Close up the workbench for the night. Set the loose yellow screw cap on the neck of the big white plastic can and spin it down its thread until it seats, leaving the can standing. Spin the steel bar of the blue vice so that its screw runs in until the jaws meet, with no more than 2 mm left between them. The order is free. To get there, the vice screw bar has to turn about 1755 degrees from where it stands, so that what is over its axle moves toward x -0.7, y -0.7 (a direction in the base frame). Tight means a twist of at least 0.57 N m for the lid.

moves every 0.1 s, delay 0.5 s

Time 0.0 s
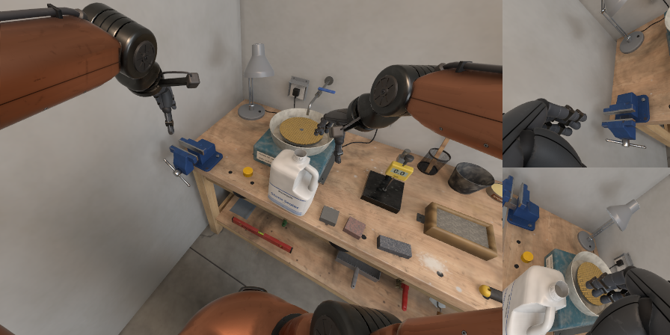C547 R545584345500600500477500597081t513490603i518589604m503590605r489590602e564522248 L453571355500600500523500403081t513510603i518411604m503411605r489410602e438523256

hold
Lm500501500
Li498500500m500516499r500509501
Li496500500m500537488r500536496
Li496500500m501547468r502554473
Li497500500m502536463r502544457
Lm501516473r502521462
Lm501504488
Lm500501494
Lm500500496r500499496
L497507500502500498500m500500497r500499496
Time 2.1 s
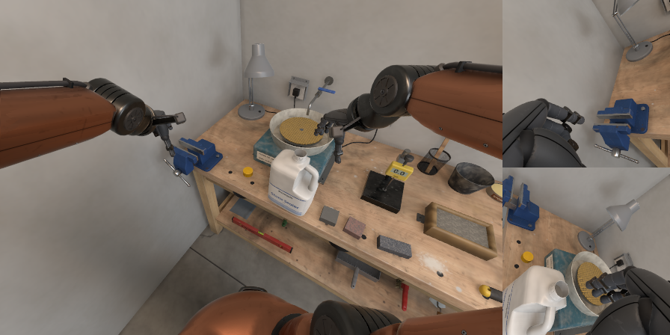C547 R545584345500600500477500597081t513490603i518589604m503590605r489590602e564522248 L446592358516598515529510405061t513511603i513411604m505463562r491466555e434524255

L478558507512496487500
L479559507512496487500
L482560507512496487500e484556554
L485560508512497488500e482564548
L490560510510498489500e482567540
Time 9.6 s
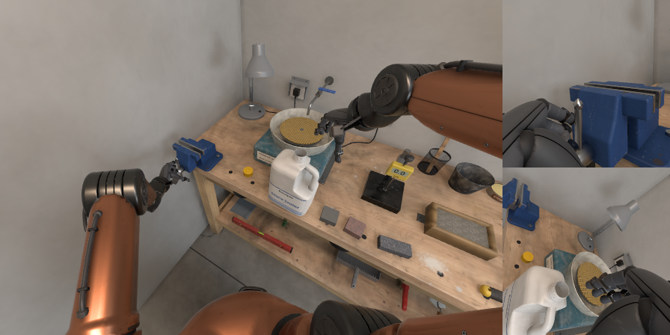C547 R546583345500600500477500597081t513490603i518589604m503590605r489590602e564522248 L430665396554562557553528420063t513511603i508406601m505463562r491466555e436584310

Li499504502
R500500500
L504503497i499504501
L511508493i499504501e509504503
L516519491
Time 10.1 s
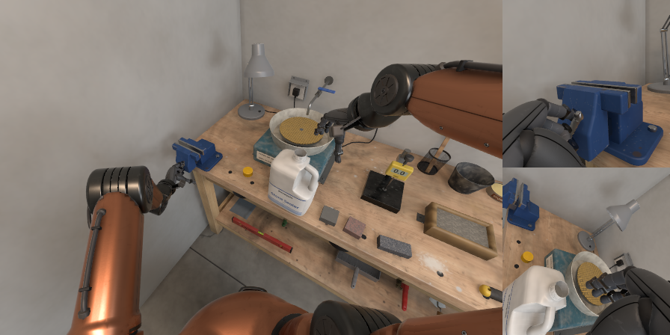C547 R545583345500600500477500597081t513490603i518589604m503590605r489590602e564522247 L435665394555562557552529419063t513511603i514407602m505463562r491466555e438582310

L517530490i499506502
L511541493
L500549500i498507502
L485548508i497507502e492551500
L471541516
L461525521
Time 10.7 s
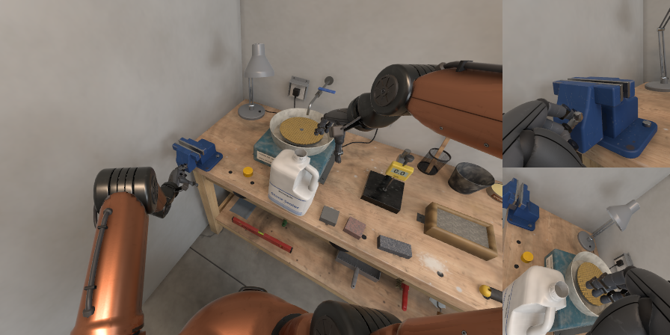C547 R545584345500600500477500597081t513490603i518589604m503590605r489590602e564522247 L438669392555561557551529419063t513511603i514408602m505463562r491466555e441584311

L455507524
L456487523i495497498
L461469520
L474454515i496491497
L491446508i499489498
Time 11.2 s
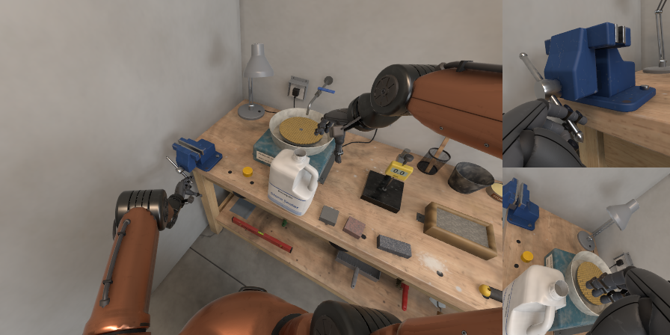C547 R545584345500600500477500597081t513490603i518589604m503590605r489590602e564522248 L436689395555561557550530419058t513511603i516416605m505463562r491466555e438606312

Re500499500 L510447498i500489498e512443506
R502500499 L526453489
L538466483i502494498
L545483478
L545505477i504502501
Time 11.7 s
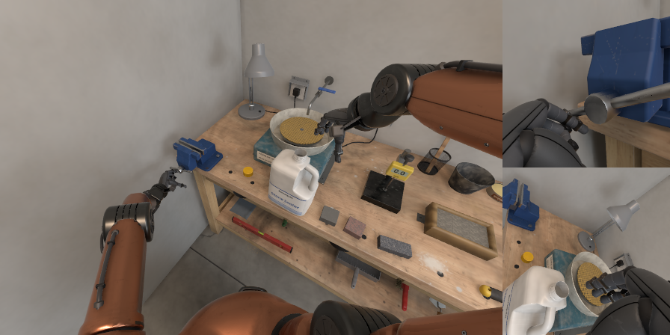C547 R545583345500600500477500597081t513490603i518589604m503590605r489590602e565522248 L419683404555562556552528419054t513511603i510424606m505463562r491466555e430610309

L540523480i505507503e522506505
L529538486i505511505e516527507
L515549494i504515505e506543506
Re500500500 L497551503i501516505e494550502
L481546511i500515504e485552497
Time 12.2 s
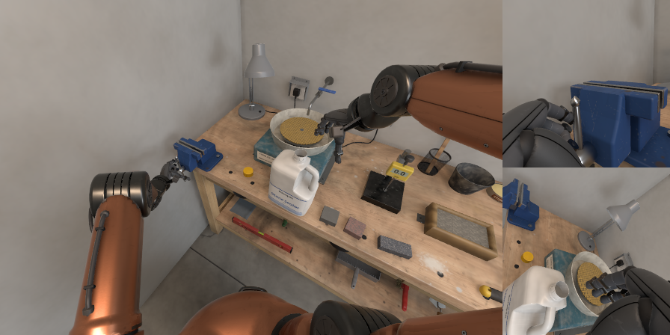C547 R546584345500600500477501597081t513490603i518589604m503590605r489590602e565522247 L430666397554562557553528420062t513511603i509409602m505463562r491466555e438585311

R499500500 L467533518e481548493
L458518523i497506501
L457499524
L458479522i496495499
R499499500 L468461518i496490498
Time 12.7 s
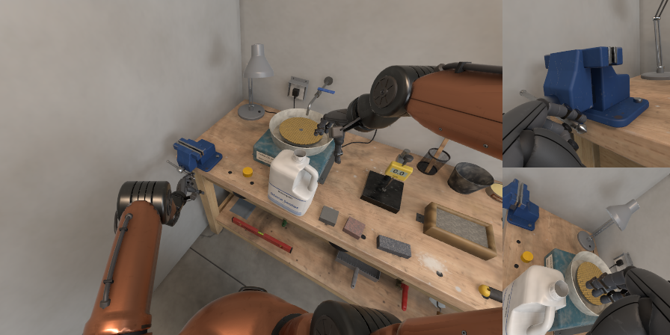C547 R545584345500600500477500597081t513490603i518589604m503590605r489590602e564522248 L441684393554561557551530419059t513511603i517415605m505463562r491466555e443599313

L482448512i496485497
L501445503i497482497
L518447495i499482497
R501500499 L533458487i500485497e523445504
R501500499 L544471482i502489497e529455502
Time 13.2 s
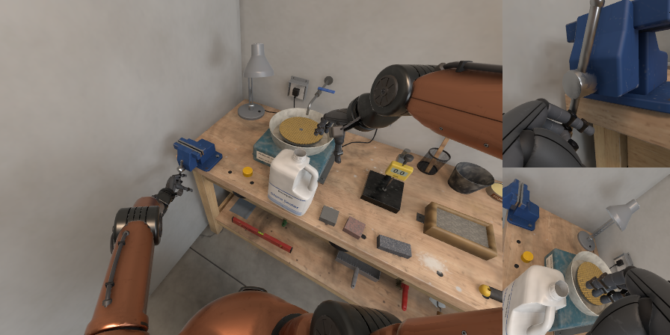C547 R545584345500600500477500597081t513490603i518589604m503590605r489590602e564522247 L423690403555562556551528419049t513511603i515434608m505463562r491466555e432616309

L547489480e528473502
L542507481i504502501e523492503
L531519484i505507503
L521524489i505510505
L513522493i503512505
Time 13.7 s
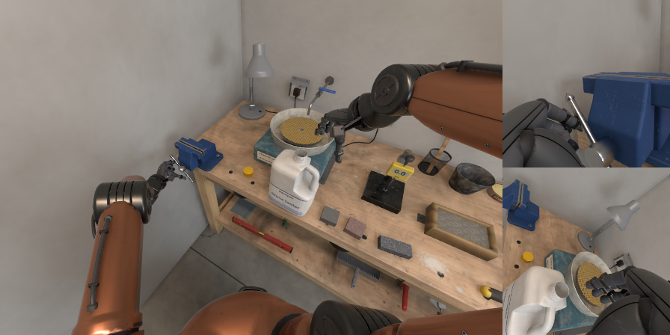C547 R546583345500600500477501597081t513490603i518589604m503590605r489590602e565522247 L424668402554562557553527420058t513511603i509417605m505463562r491466555e436591311

L507517496i502514504
R501499500 L504511497i500513503
hold
L500501499
R500500499
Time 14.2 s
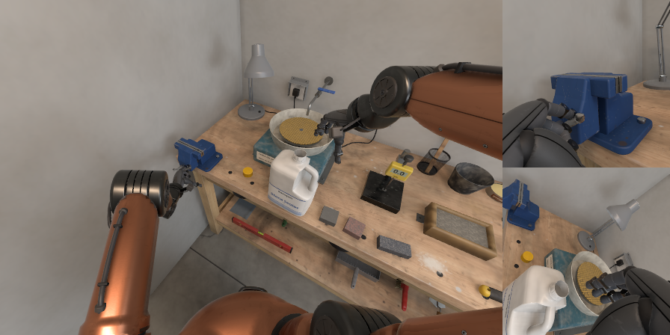C547 R545584345500600500477500597081t513490603i518589604m503590605r489590602e564522248 L441672393554561557552529420062t513511603i513409602m505463562r491466555e446587313

hold
Li498502500
Li498501500
hold
Li497500500
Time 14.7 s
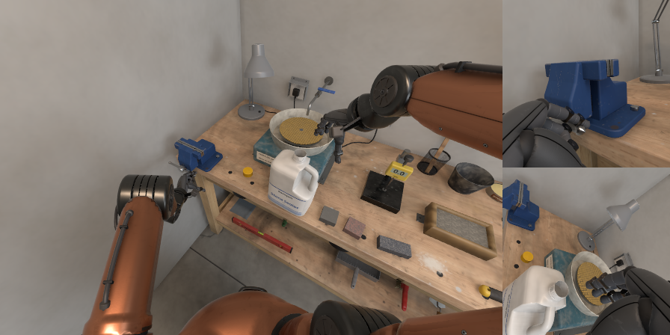C547 R545584345500600500477500597081t513490603i518589604m503590605r489590602e564522248 L443677392555562557551529419056t513511603i516421606m505463562r491466555e446591313

hold
hold
Li498500499
hold
Li498499499
hold
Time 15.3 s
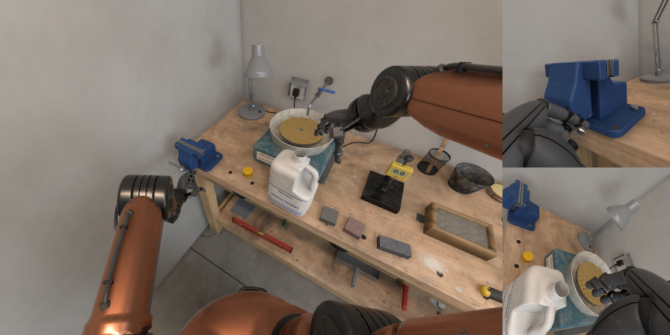C547 R546584345500600500477500597081t513490603i518589604m503590605r489590602e564522247 L443677392555562557551529419055t513511603i514421606m505463562r491466555e446591313

Li499500500
hold
hold
hold
hold
hold
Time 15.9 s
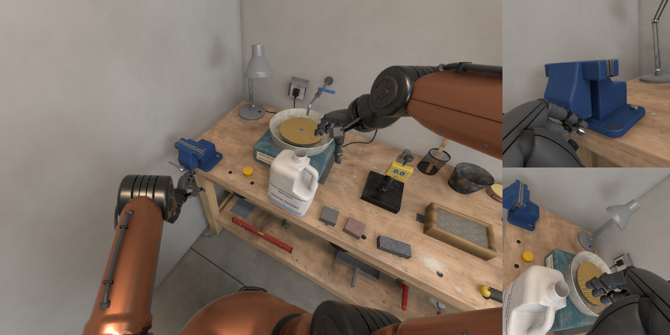C547 R546584345500600500477500597081t513490603i518589604m503590605r489590602e564522247 L443677392555562557551529419056t513511603i513421606m505463562r491466555e446591313

Li500501500
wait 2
Li499502501
hold
Li499501500
hold
Li499500500
Li499500500
hold
Rr500497501
Ri501500500m501500500r500480499 Li499500500
Ri502500500r501451484
Rm502500500r502450462
Rr502467458
Li499500500
hold
Rr500500495 Li499499499
Rt500504501i500495501m500495500r500501496
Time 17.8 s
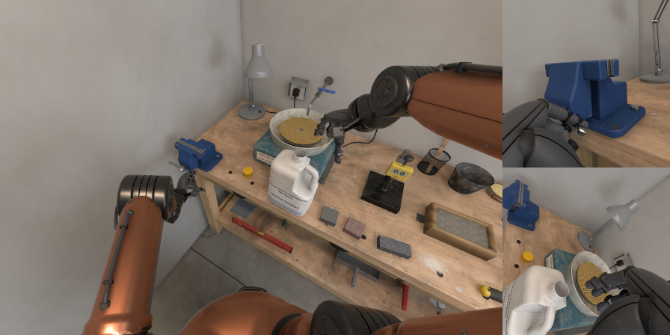C547 R546584345500600500477500597081t513490603i519589604m504590605r489566601e564522248 L443677392555562557551529419056t513511603i513420606m505463562r491466555e446591313

Rt500512501i500492501m500488500 L498495499
R499500500t500511501 L496489498
R492508504500501500500t500506500i500495500m500495500 L491487493
R485518510500502500500t499500500i500499500 L487489487i500494499
R477527516500503500500t500507501i500496501m500496500r500500499 L483494478i501493499e493489497
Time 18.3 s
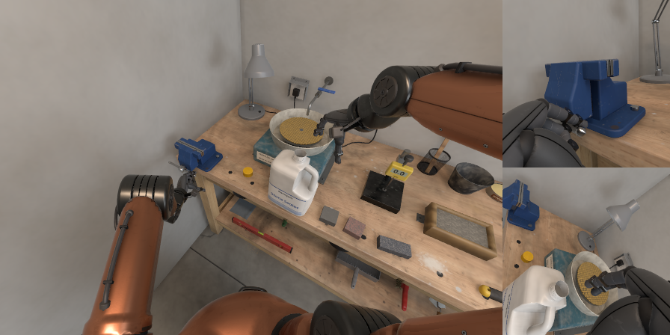C547 R546584345500600500477500597081t513489603i520589604m505590605r491533558e564522248 L443677392555562557551529419057t513511603i513419606m505463562r491466555e446591313

R471533520500503500500t500501500i500497500m500498500r501500500 L480495472e490491497
R467539522500504500500t501507500i500497500m500497500r500500499 L476486469502499498500e485484494
R464542524501505500500t501513499i500494500m500494499r500500498 L472474470506497496500e481480492
R463543524501505500500t500498500i500501500m500501500r500500501 L470465485513493493500
R462543525501504501500r500500501 L470459505521490489500
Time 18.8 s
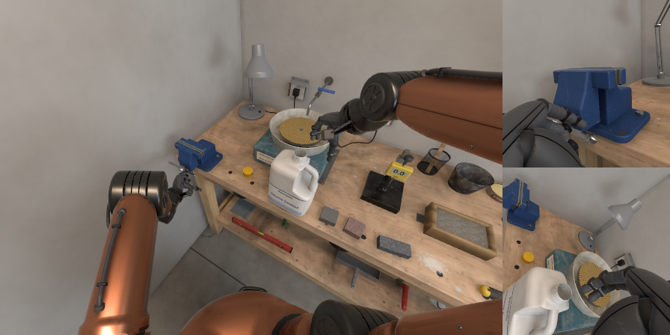C547 R542588347500600500478501598067t513500604i520580605m505579605r491534556e564522251 L440672389555562557551529419058t513511603i512417605m505463562r491466555e444586312

R462544526501505501500 L470457515524488486500
R462543526501505500500 L471458518524487486500
R463542525501505500500 L477466515520490489500
R464543525501505500500 L485476510515493492500e494506499
R463544525501505500500 L492487505508496495500e499505501
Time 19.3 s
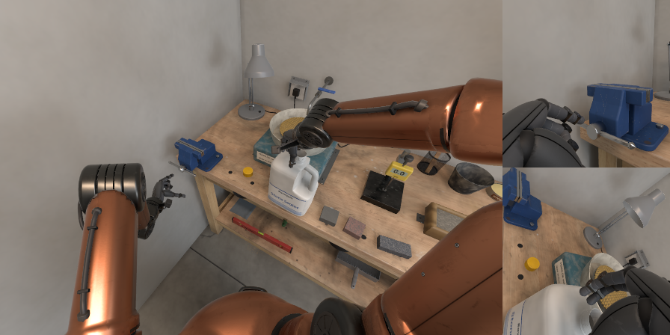C547 R524609359501600499485501599051t513510605i520574606m505573605r492534554e565526277 L426661376554553566558533425061t513511603i513411604m505463562r491466555e436578309

R464544525500504500500 L498496502
R466543527500504500500
R471543531501505500500
R484540538501505501500
R498536545500505501500
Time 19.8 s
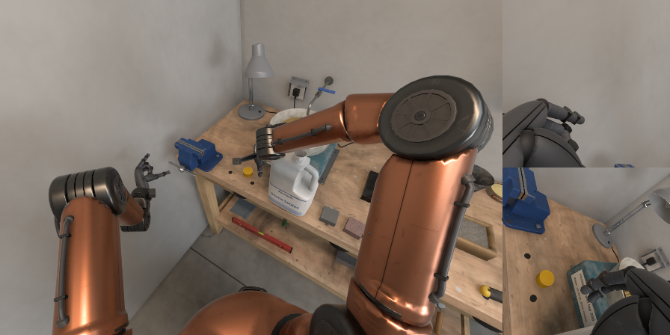C547 R504632372500600499493501600063t513502605i520577606m505577605r492534555e555540307 L413641384546512588578542453061t513511603i513411604m505463562r491466555e427580306

R512526545500504500500
R521517541501503500500e502533512
R522510533501503500500e506526508
R518507525
R509503515
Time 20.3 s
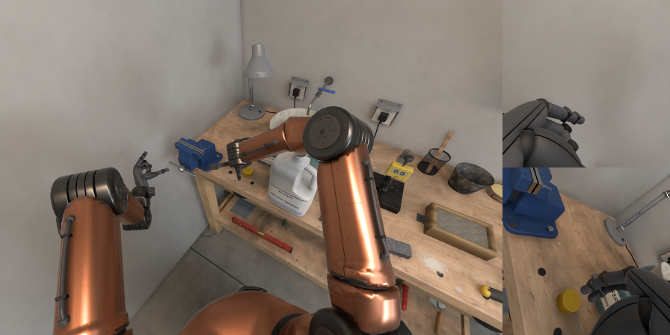C547 R488655388500600500501500600063t513502605i520577606m505577605r492534555e538563326 L412640385545509589579542455061t513511603i513411604m505463562r491466555e427580307

hold
R500499500
R501499499500501500500
hold
hold
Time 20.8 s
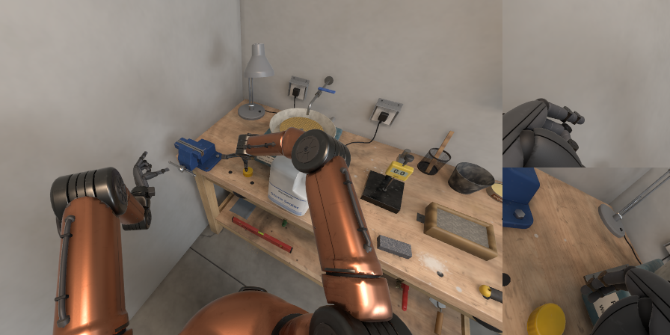C547 R495665408500600499507501600063t513502605i520577606m505577605r492534555e537580332 L412640385545509589579542455061t513511603i513411604m505463562r491466555e427580306

hold
Lt512494502i501495498m500500504r500500501
Lt538470498i503487494m499493524r500502511
Lt550444484i506475485m498460542r498482538
Lt535426467i508477484m498422528r495440542
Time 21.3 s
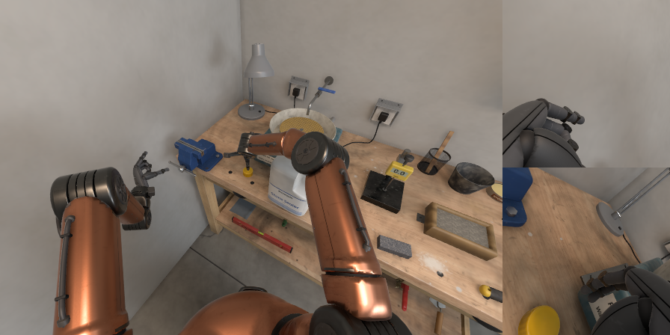C547 R496665410500600500508500600063t513502605i520577606m505577605r492534555e537581332 L412640385545509589579542455061t513511603i513411604m505463562r491466555e427580306

Lt501429461i506481483m500420502r494415515
Li504490489m501448484r496428488
Lt486478486i501496495
Lt493496499i498504505m500500499r500490492
Lt496509507i493530522m499531514r500515510
Lt490522511i492558526m500571504r503555517
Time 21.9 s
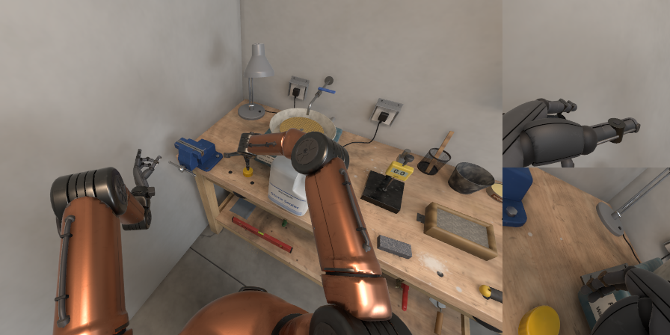C547 R496665410500600500508500600063t513502605i520577606m505577605r492534555e537581332 L412640385545509589579542455040t565461591i519389592m503427606r490450594e427580306

Lt481532507i495569516m501578474r505581491
Lt472537497i498548504m502552462r505566461
Lt479527494i501527497m501519467r503533460
hold
Lt495506499r501501494
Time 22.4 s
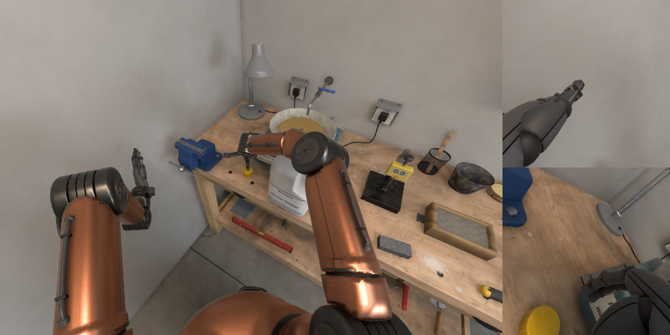C547 R496665410500600500508500600063t513502605i520577606m505577605r492534555e537581332 L412640385545509589579542455023t551416565i521382585m504379593r485379583e427580306

R500500500 Lt498502499i500503499r500500495
R499504500 Lt499501499
R499510499 Lt499501499
R498517499
R498522499 Lt499500500
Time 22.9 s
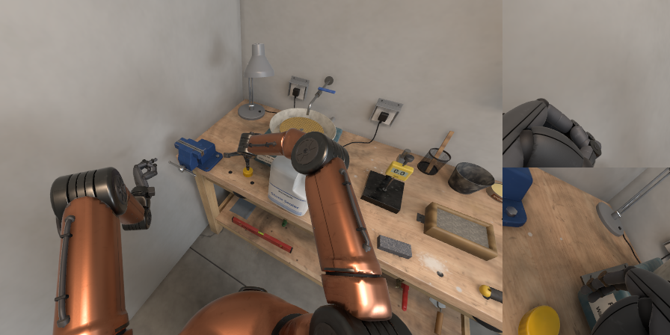C547 R496665410500600500508500600063t513502605i520577606m505577605r492534555e537581332 L412640385545509589579542455000t522460569i514457606m505463564r492466560e427580306

R499525499
R499525500 Lt499500500
R499520500
R500514500
R501507499
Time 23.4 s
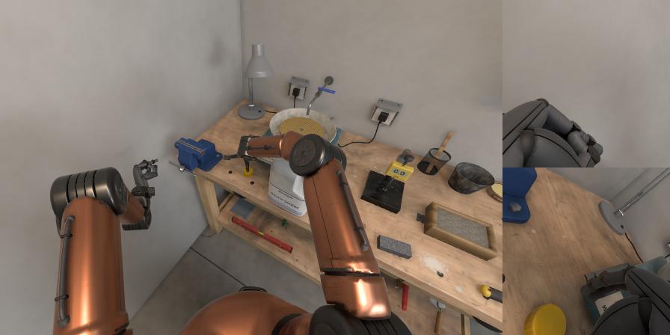C547 R496668410500600500508500600063t513502605i520577606m505577605r492534555e536584333 L412640385545509589579542455000t519463568i515460604m505464563r492466555e427580307

hold
hold
hold
hold
Rt500503500i500497500m500495500
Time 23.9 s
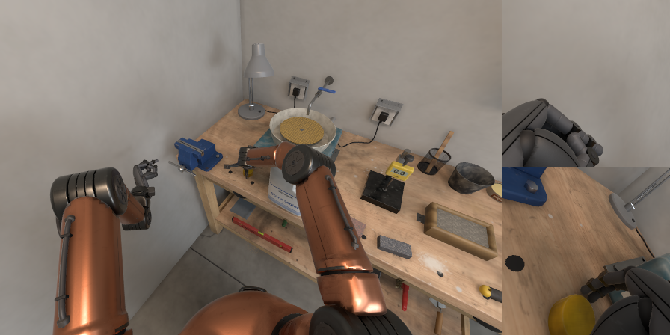C547 R495680410500600499508501600063t513502605i520577606m505577605r492534555e533592334 L412640385545509589579542455000t518463568i515461604m505464563r492466555e427580306

hold
Ri500497500m500495500
Rt500503500i500497500m500495500
Ri500497500m500495500
Rt500503500i500496500m500495500
Rt500503500i500496500m500495500
Ri500496500m500495500
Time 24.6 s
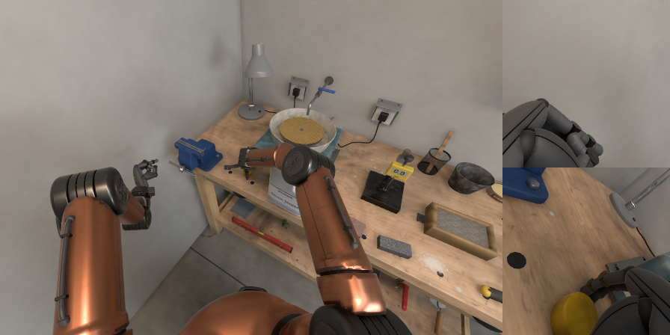C547 R495682410500600499508501600060t513503605i519576606m505575605r492534555e533592334 L412640385545509589579542455000t518463568i515461604m505464563r492466555e427580306

Rt500503500i500496500m500495500
Rt500503500i500496500m500495500
Rt500499500i500495500m500500499
Ri500495500m500501500
Ri500494500
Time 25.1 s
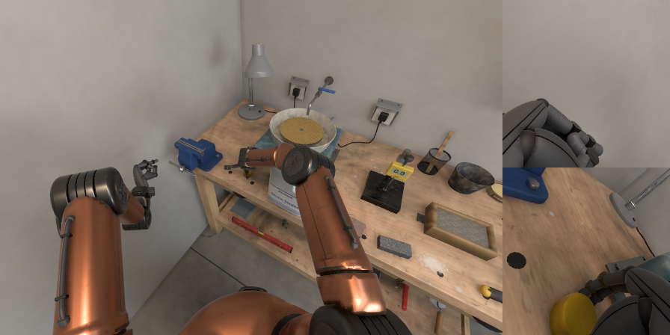C547 R495682410500600499508501600049t513507605i519570606m505567605r492534555e533592334 L412640385545509589579542455000t518463568i515461604m505464563r492466555e427580306

Rt500503500i500499500m500498500
Rt500511499i500497499m500494499r500500498
Rt501518498i500494499m500492498
Rt501518498i499492498m500492498r500500497
Rt501519497i499489498m500490497
